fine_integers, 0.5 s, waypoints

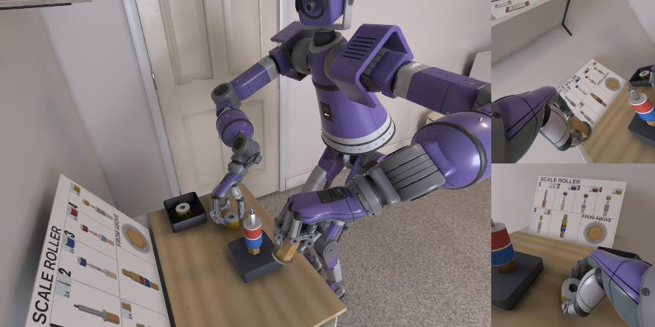R 505 142 39, 2 46 -89, 100 -4 0, 39, tips 15 20 124, 24 73 125, 7 75 125, -10 40 66. L 511 458 232, 41 -11 -91, -82 40 -41, 12, tips 15 -28 124, 15 -66 125, 7 -45 63, -10 -43 55. Base. Camera 712 745 607, -35 -78 -51, -90 44 -7
50518,14190,3864,-20030,-19198,-4845,3934,1522,1986,12406,2376,7336,12508,657,7505,12494,-985,4024,6611,51081,45822,23156,-15138,23681,-4556,1241,1541,-2785,12364,1548,-6574,12476,652,-4477,6263,-996,-4279,5543,0,0,0

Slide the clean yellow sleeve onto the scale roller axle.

50585,14211,4557,-20040,-19194,-4853,2104,1842,5731,11146,2140,5359,11978,587,5516,11847,-984,4026,6093,51083,45822,23172,-15138,23681,-4558,0,1607,-4218,11967,1691,-5252,12109,654,-4479,6255,-993,-4264,5568,6,7,-4
